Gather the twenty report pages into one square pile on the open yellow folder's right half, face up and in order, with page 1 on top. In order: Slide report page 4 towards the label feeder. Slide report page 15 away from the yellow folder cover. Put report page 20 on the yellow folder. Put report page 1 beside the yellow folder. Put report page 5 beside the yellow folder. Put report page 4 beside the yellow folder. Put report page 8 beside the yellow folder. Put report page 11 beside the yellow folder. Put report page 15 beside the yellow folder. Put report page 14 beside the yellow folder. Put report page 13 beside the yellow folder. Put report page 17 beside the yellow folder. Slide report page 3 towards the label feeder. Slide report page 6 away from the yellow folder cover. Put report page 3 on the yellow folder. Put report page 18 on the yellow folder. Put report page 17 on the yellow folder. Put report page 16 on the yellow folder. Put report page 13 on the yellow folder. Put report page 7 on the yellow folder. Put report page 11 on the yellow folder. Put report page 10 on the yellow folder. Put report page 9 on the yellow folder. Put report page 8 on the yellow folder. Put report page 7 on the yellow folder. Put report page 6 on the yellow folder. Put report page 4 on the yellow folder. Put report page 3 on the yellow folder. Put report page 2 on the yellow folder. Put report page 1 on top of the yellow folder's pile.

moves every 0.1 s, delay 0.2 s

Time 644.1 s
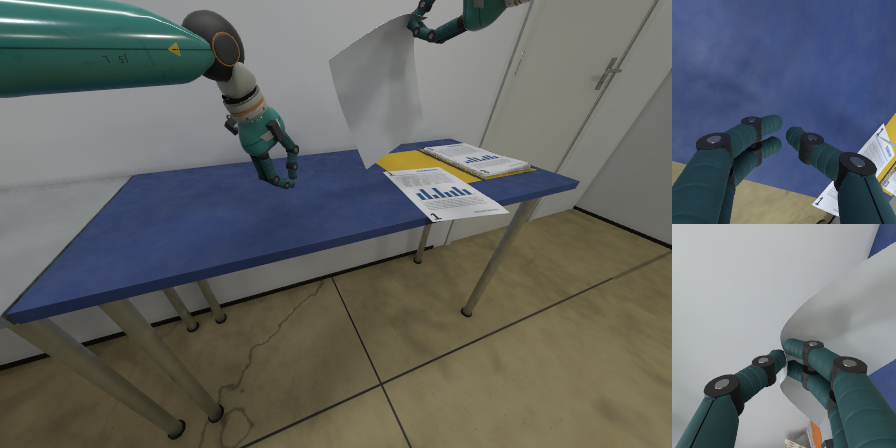C535 R539483396436517575511598487000t500494647i512508648m488507648e604474282 L474550367523591536548458577003t500511645i512490647m488490647e416496286 E500535

B517471508
B518469508
B519468508
B519467509
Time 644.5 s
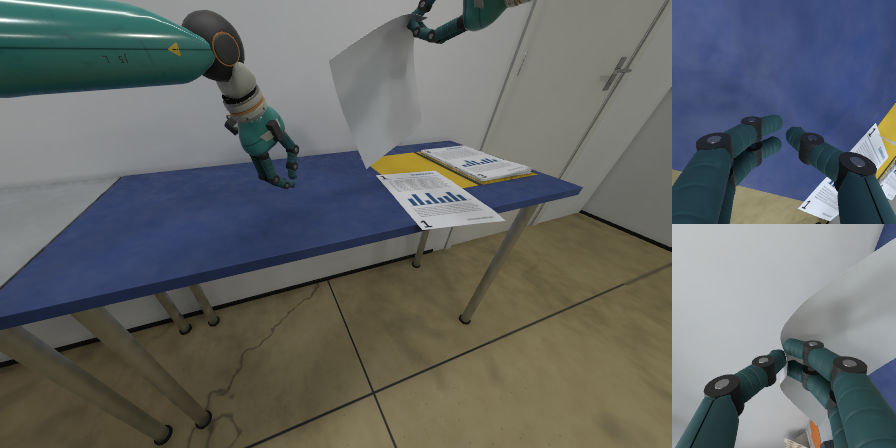C535 R539484396436518575511598487000t500494647i512508648m488507648e604474282 L474550367523591536548458577003t500511645i512490647m488490647e416496286 E500535

B520465509
B521464509
B522463510
B522463510
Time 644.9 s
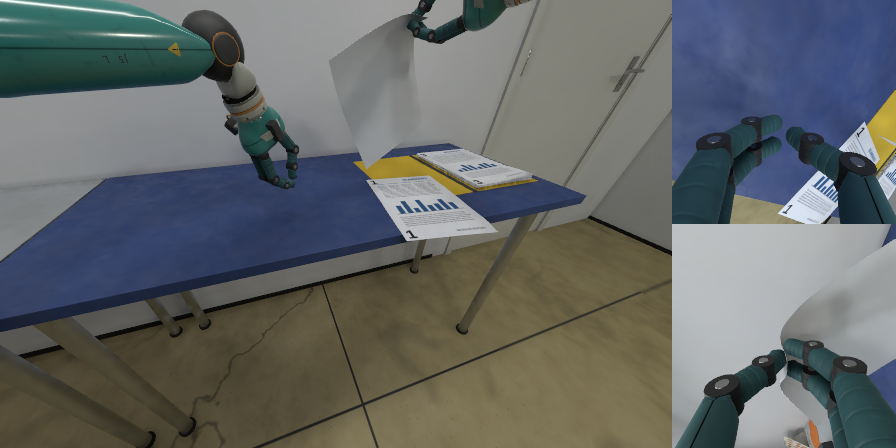C535 R539484396436518575512598487000t500494647i512508648m488507648e604474282 L474550367523591536548458577003t500511645i512490647m488490647e416496286 E500535

B522462510
B522461510
B522461510
B523461510
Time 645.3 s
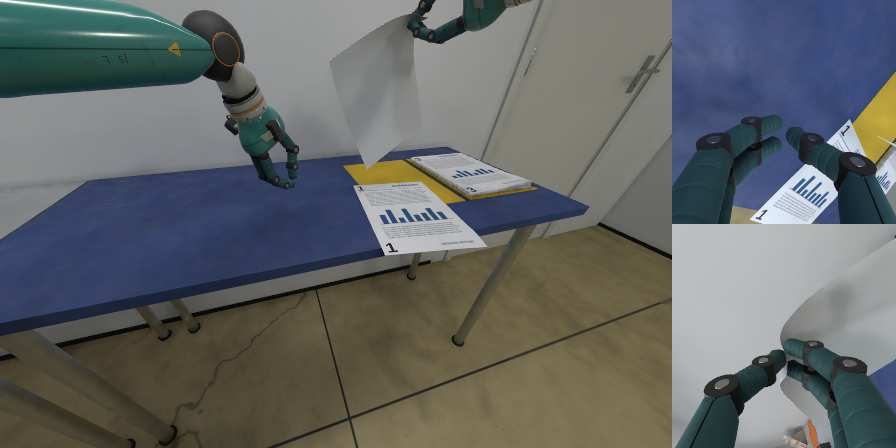C535 R539484396436518575512598487000t500494647i512508648m488507648e604474282 L474550366523591536548458577003t500511645i512490647m488490647e416496286 E500535

B523461510
B523461510
B522462510
B522463510
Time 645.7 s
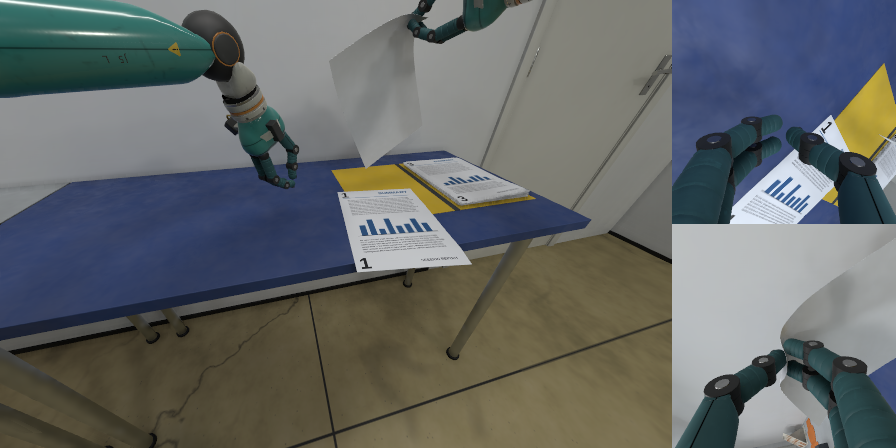C535 R539484396436518575511598487000t500494647i512508648m488507648e604474282 L474550367523591536548458577003t500511645i512490647m488490647e416496286 E500535

B521463510
B520465509
B520466509
B520467509
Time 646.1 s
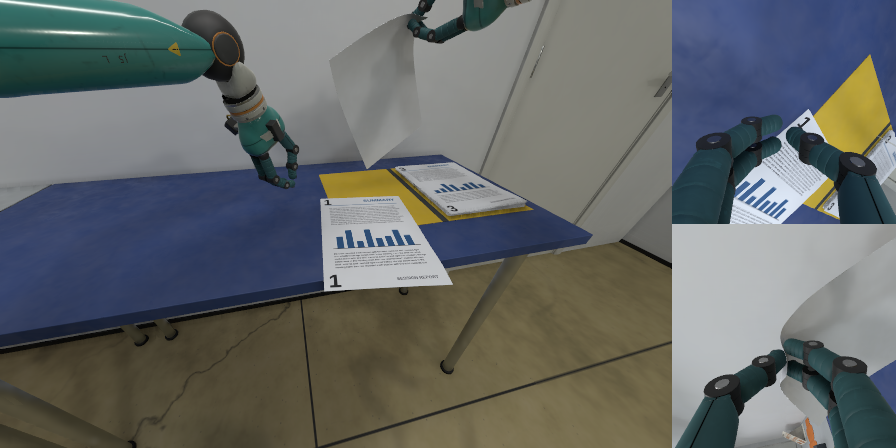C535 R539484396436518575511598487000t500494647i512508648m488507648e604474282 L474550366523591536548458577003t500511645i512490647m488490647e416496286 E500535

R499500500 B519468508
B518469508
B516471507
B515473507
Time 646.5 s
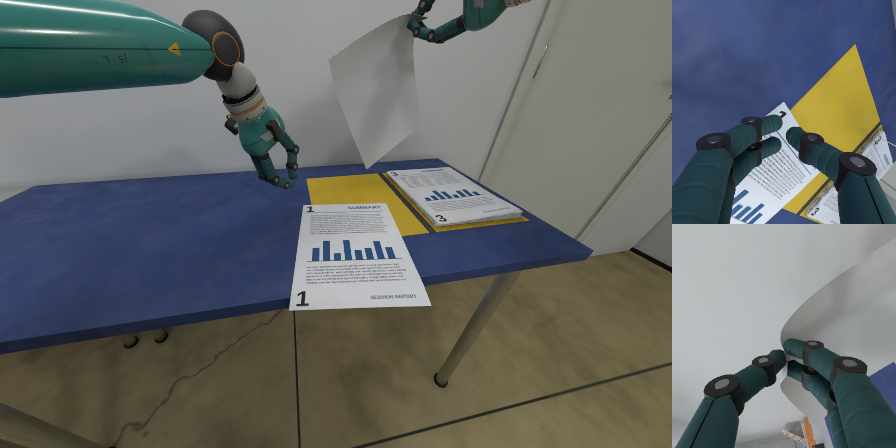C535 R539484396436518575511598487000t500494647i512508648m488507648e604474282 L474550366523591536548458577003t500511645i512490647m488490647e416496286 E500535

B514475507
B514477506
B512480505
B510482505
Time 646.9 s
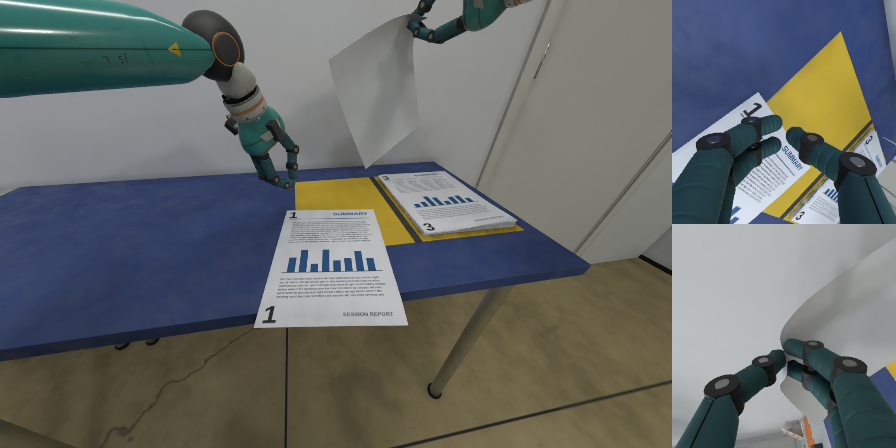C535 R539484396436517575511598487000t500494647i512508648m488507648e604474282 L474550367522591536548458577003t500511645i512490647m488490647e416496286 E500535

B509484504
B508486503
B507489503
B505492503
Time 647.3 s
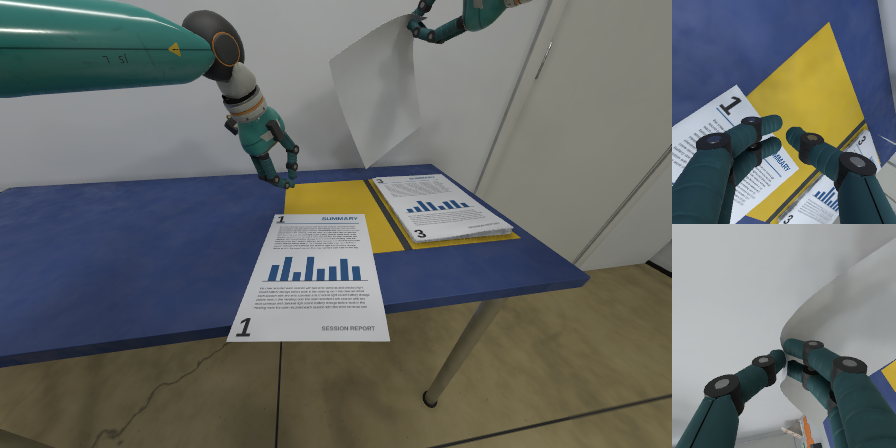C535 R539484396436517575511598487000t500494647i512508648m488507648e604474282 L474550367522591536548458577003t500511645i512490647m488490647e416496286 E500535

B503494502
hold
hold
hold
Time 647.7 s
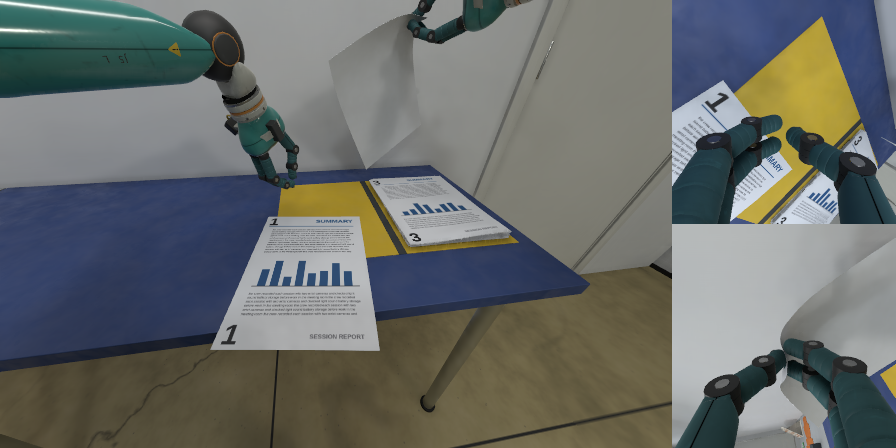C535 R539484396436518575511598487000t500494647i512508648m488507648e604474282 L474550366522591536548458577003t500511645i512490647m488490647e416496286 E500535

hold
hold
hold
hold
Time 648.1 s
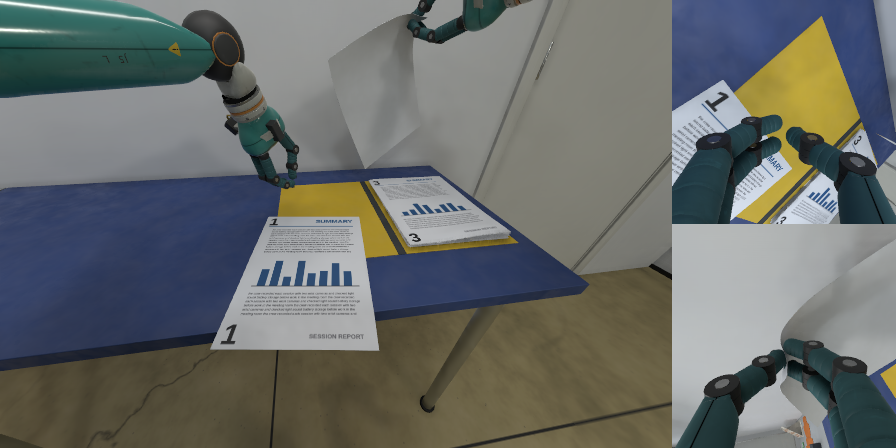C535 R539484396436518575511598487000t500494647i512508648m488507648e604474282 L474550367523591536548458577003t500511645i512490647m488490647e416496286 E500535

hold
hold
hold
hold
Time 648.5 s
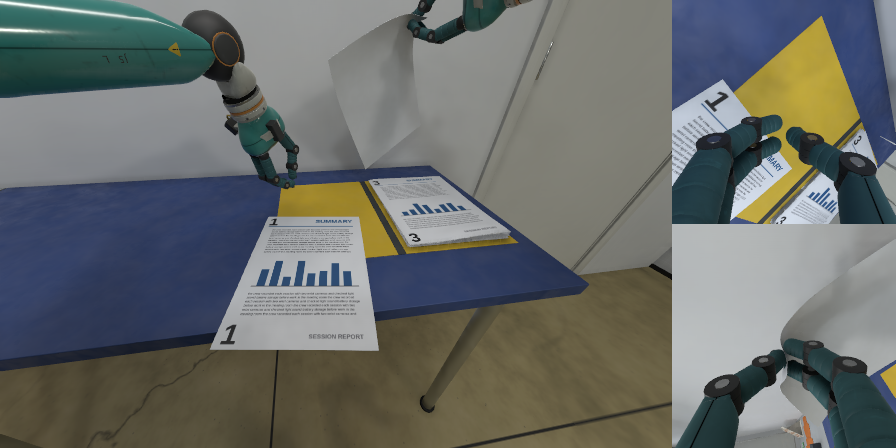C535 R539484396436518575511598487000t500494647i512508648m488507648e604474282 L474550367523591536548458577003t500511645i512490647m488490647e416496286 E500535

hold
hold
R496503499
R493506498500499500500
R495513495
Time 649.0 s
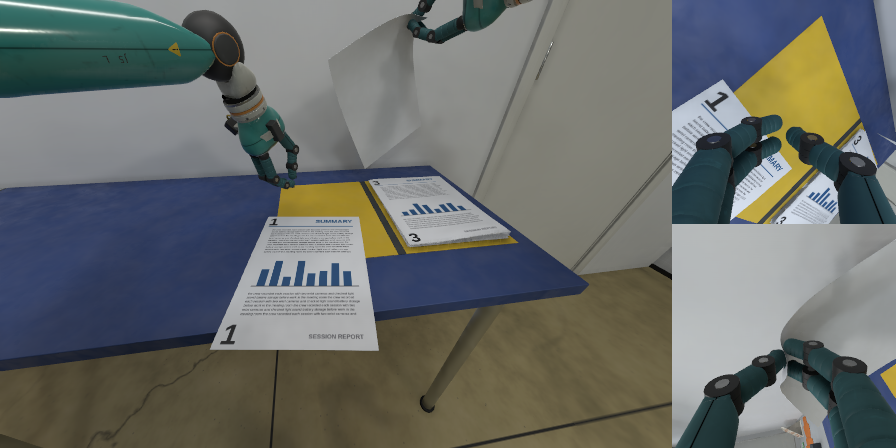C535 R539484396436517575511598487000t500494647i512508648m488507648e604474282 L474550367523591536548458577003t500511645i512490647m488490647e416496286 E500535

R501520491499499500500
R510528485498499498500
R518532478497499497500
R525533473495500496500
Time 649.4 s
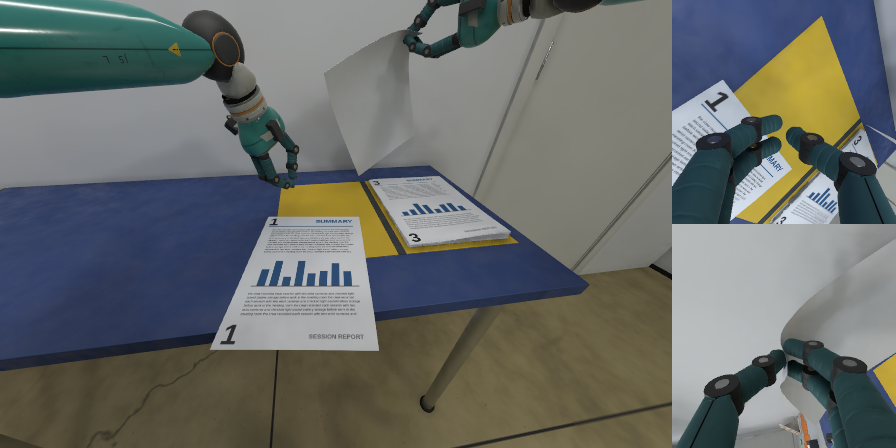C535 R538491393435519574512598486000t500494647i512508648m488507648e605477281 L474550366523591536548458577003t500511645i512490647m488490647e416496286 E500535

R527531471494500495500
R527531470494500495500
R527532470494499495500
R528532470494499494500
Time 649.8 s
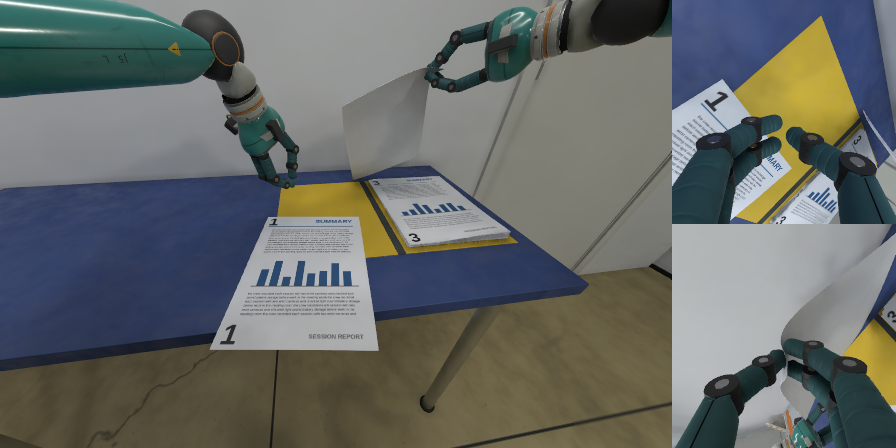C535 R549505381437528572519596479000t500494647i512508648m488507648e616479272 L474550367523591536548458577003t500511645i512490647m488490647e416496286 E500535

R528532471494500494500
R527534472494500495500
R525535473494499495500
R524537475494500495500
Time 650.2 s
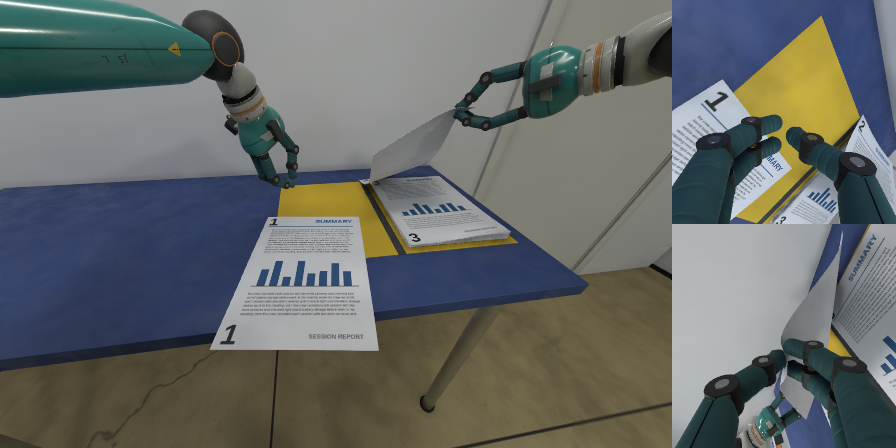C535 R562520368440540569527592470000t500494647i512508648m488507648e625478262 L474550367523591536548458577003t500511645i512490647m488490647e416496286 E500535

R523540477493500494500
R521541480493500494500
R520542482493500494500
R518542484493500494500
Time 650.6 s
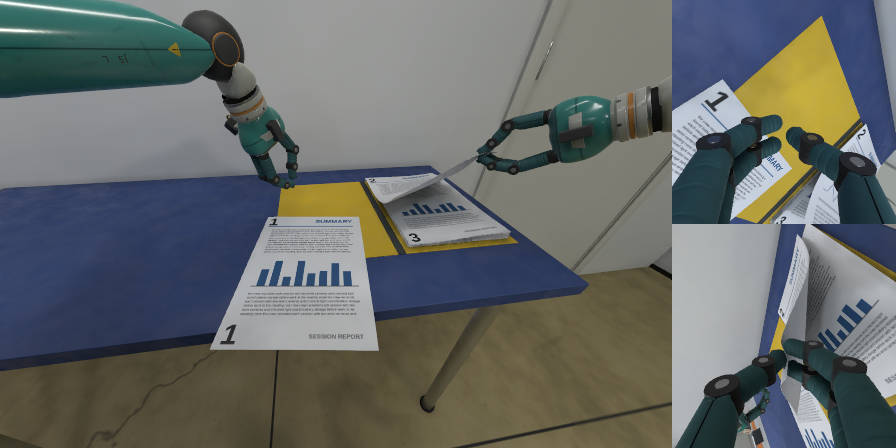C535 R572537357443551564534586462000t500494647i512508648m488507648e630480254 L474550367523591536548458577003t500511645i512490647m488490647e416496286 E500535

R515540486493500494500
R512536489493500494500
R511530492494500494500
R506517496
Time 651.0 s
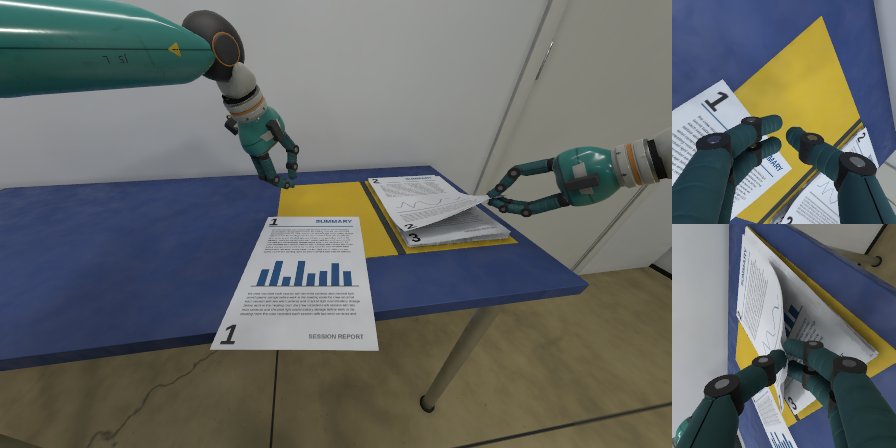C535 R580556350448562558541578453000t500494647i512508648m488507648e630484252 L474550367523591536548458577003t500511645i512490647m488490647e416496286 E500535

R502506499
hold
hold
R493479506503500503500
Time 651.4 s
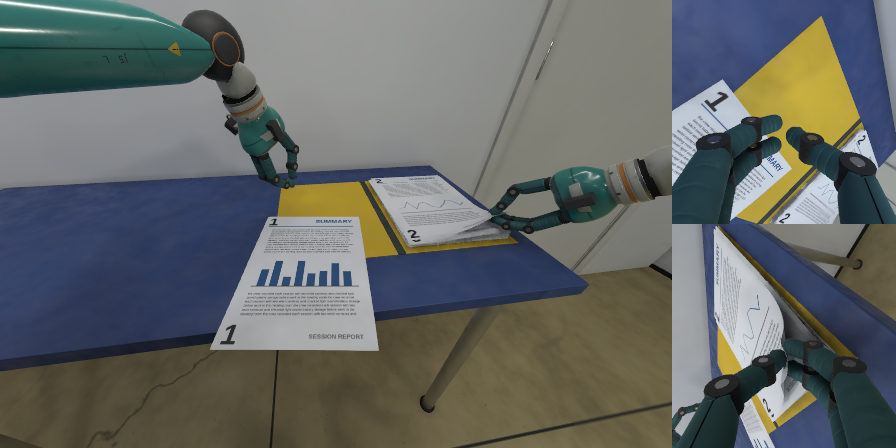C535 R582562348451567556544574450000t500494647i512508648m488507648e630486253 L474550367522591536548458577003t500511645i512490647m488490647e416496286 E500535

R486458512507500506500
R483452515509500507500e503488499
R481455516508500507500
R479456518507500507500
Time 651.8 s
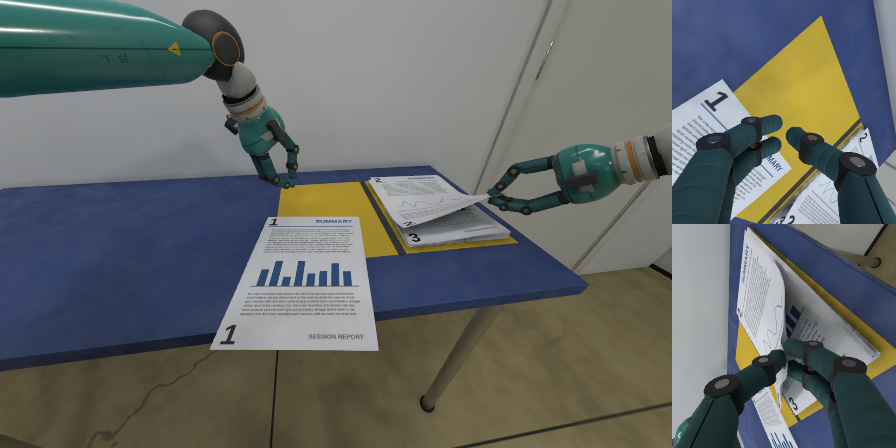C535 R578550351447560560540580455000t500494647i512508648m488507648e630483252 L474550367523591536548458577003t500511645i512490647m488491647e416496286 E500535

R478457521507500507500
R477459523507499506500
R476462525507500506500
R474463527506500506500
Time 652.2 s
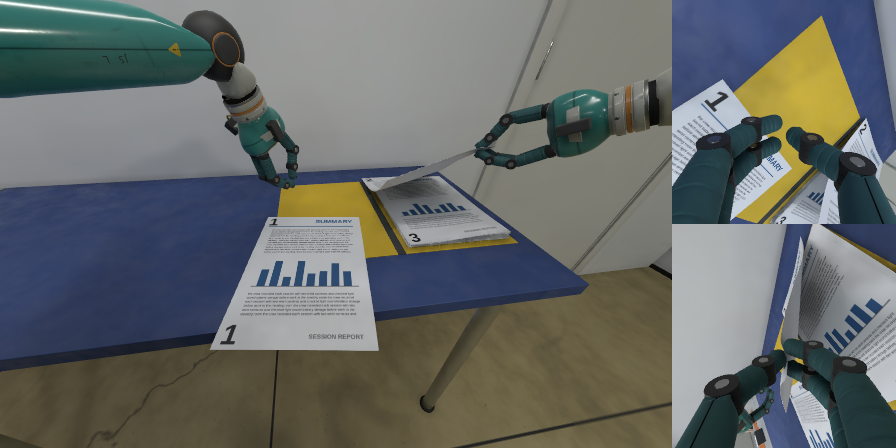C535 R569531360441547566531588465000t500494647i512508648m488507648e630479255 L474550366523591536548458577003t500511645i512490647m488490647e416496286 E500535

R473466528506500505500
R472466530506500505500
R472468530506500506500
R472468530507500506500
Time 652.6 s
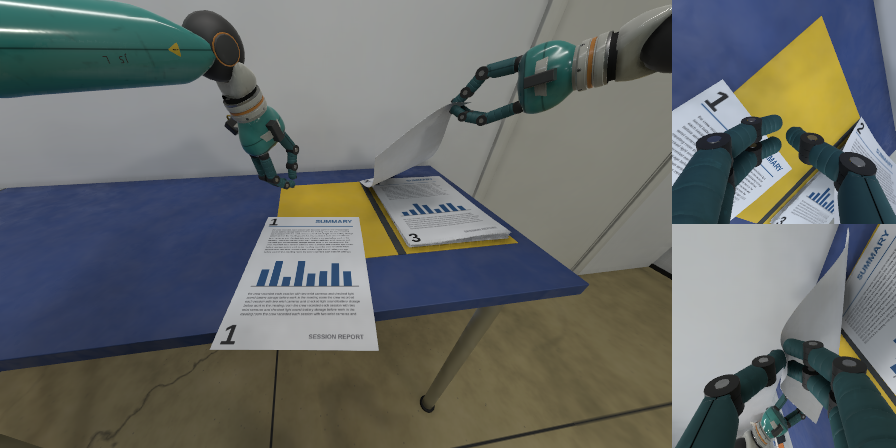C535 R557515372438536570524593473000t500494647i512508648m488507648e624478263 L474550366522591536548458577003t500511645i512490647m488490647e416496286 E500535

R472469530506501505500
R473467530506501505500
R475467528505500505500
R479467522504500504500
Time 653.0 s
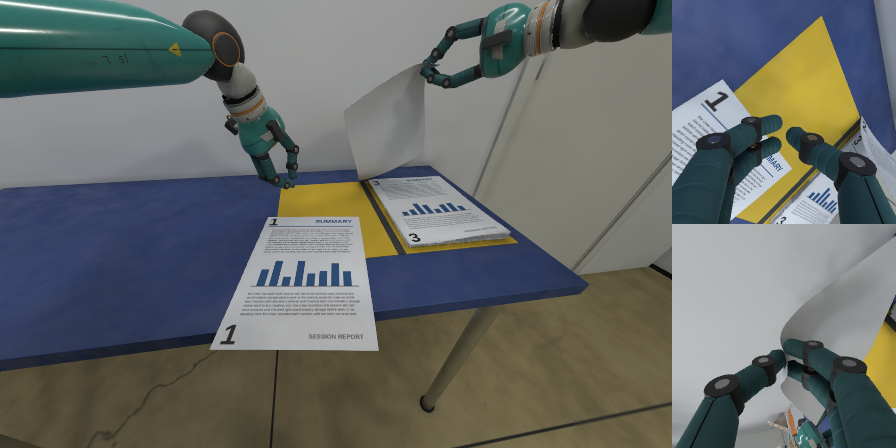C535 R544500386435524572516597482000t500494647i512508648m488507648e614479274 L474550366522591536548458577003t500511645i512490647m488490647e416496286 E500535

R485467515503500502500
R491477508
R494488503500499500500
R496496500
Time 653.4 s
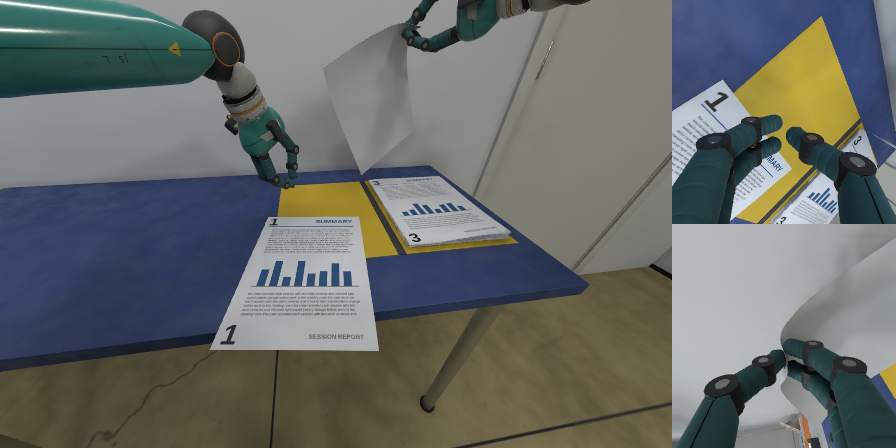C535 R536485395434517573511599487000t500494647i512508648m488507648e604477282 L474550367522591536548458577003t500511645i512490647m488490647e416496286 E500535

R498500498500499500500
R501510495
R505520492500499500500
R512528486499499498500
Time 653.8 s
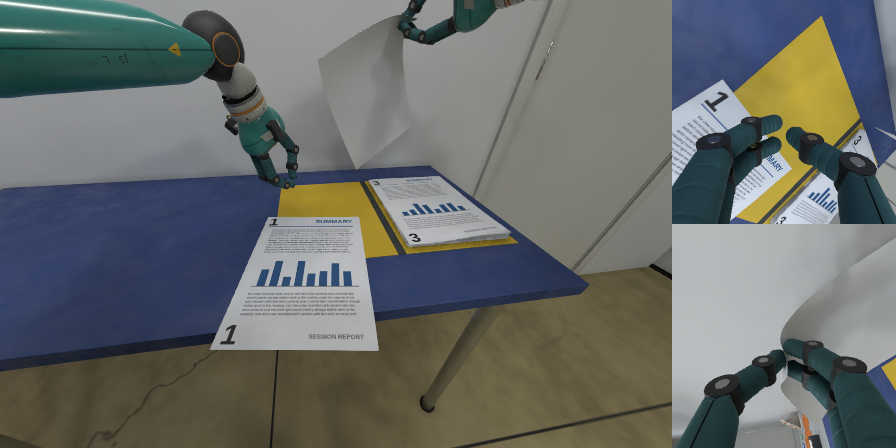C535 R534485394433518572512598487000t500494647i512508648m488507648e603475283 L474550366523591536548458577003t500511645i512490647m488490647e416496286 E500535

R518534479497500497500
R523534474495500496500
R526532470494499495500
R528531469494499495500
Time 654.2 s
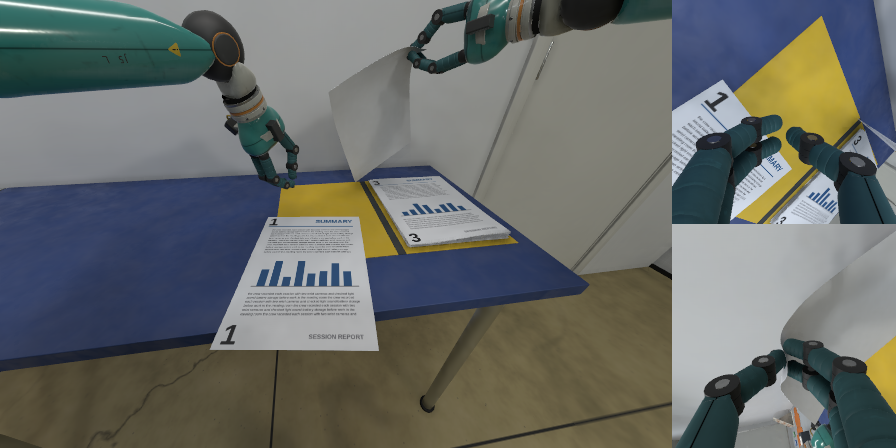C535 R540498387433522571515598484000t500494647i512508648m488507648e609480278 L474550366523591536548458577003t500511645i512490647m488490647e416496286 E500535

R528532470494500495500
R528533471494500494500e521494477
R528533471494499494500
R527534472494499494500
